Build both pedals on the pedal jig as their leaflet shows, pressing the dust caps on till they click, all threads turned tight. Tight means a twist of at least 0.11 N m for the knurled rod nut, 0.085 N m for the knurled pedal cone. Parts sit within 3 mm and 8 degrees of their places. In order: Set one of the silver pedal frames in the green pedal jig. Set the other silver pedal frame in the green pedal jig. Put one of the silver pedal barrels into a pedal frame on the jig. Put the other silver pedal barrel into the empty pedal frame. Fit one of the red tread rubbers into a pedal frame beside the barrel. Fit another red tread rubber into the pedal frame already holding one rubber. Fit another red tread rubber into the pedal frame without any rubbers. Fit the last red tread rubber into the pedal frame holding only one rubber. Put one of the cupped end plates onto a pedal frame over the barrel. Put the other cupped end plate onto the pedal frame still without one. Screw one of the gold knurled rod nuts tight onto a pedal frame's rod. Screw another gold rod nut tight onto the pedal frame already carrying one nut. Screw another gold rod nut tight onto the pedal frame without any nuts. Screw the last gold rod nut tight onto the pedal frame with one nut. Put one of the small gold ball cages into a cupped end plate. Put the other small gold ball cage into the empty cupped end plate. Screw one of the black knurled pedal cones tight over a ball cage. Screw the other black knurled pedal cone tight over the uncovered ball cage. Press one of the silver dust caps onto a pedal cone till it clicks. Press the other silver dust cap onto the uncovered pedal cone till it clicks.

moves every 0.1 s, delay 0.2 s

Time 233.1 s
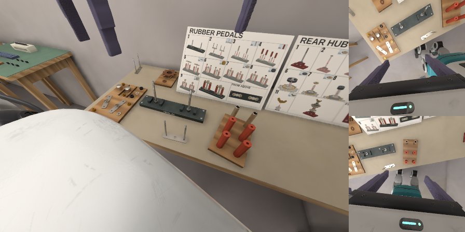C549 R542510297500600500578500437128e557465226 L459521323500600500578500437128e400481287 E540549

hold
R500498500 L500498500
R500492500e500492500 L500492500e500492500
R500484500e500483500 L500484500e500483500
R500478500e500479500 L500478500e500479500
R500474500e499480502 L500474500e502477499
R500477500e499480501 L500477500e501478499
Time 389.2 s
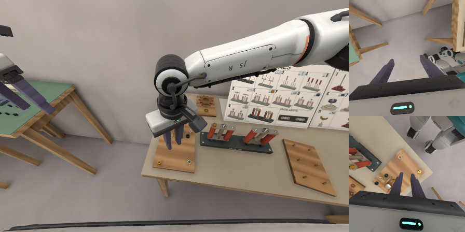C549 R500595301501600500418501442027e574508301 L387567319500600500598500481092e373507245 E499548

R476524488500460500500
R484522492500475501500
R492519496500489501500
R498512499
hold
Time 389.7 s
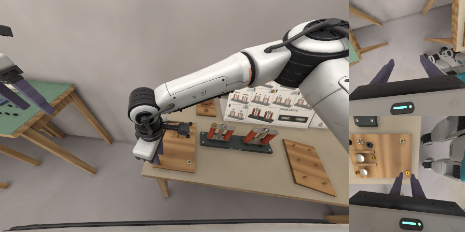C549 R487607294500600500475500403027e559517304 L387567319500600500598500481092e373507245 E499548

R500501500
hold
hold
hold
R501504499500493500500
R501508499500487500500
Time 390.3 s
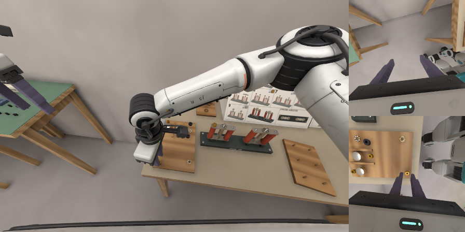C549 R487609294500600500476500403027e558519304 L387567319500600500598500481092e373507245 E499548

R501513499500490500500
R500516500
R500513500
R500508500
R500504500
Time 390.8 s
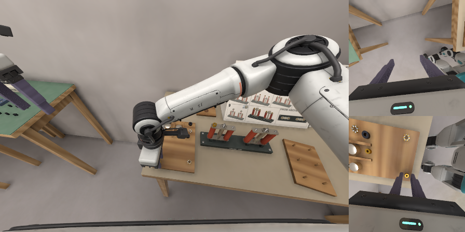C549 R487616294500600500489500401027e557523305 L387567319500600500598500481092e373507245 E499548

hold
hold
hold
R500500500500500500473
hold
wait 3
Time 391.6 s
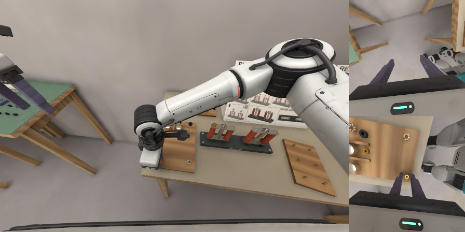C549 R487617294500600500489500401016e557524305 L387567319500600500598500481092e373507245 E499548

hold
R500495500
R501487500
R508480503500492500500
R520477507499479500500
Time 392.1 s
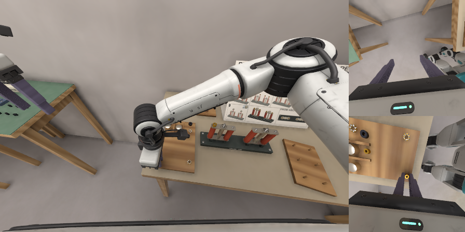C549 R487615294500600500489500401015e557523305 L387567319500600500598500481092e373507245 E499548

R533476512499468499500
R543475515500461499500
R547475517500458499500
R549476517499457499500e551490486
R550477518499456499500
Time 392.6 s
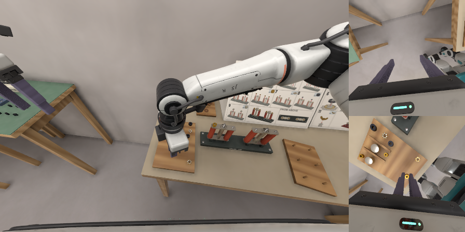C549 R506601301500600501548501412015e580516302 L387567319500600500598500481092e373507245 E499548

R550477518500456499500
R550478518500456499500
R551479518500456499500
R551480518500457499500e536502475
R551481519500457499500e532500474
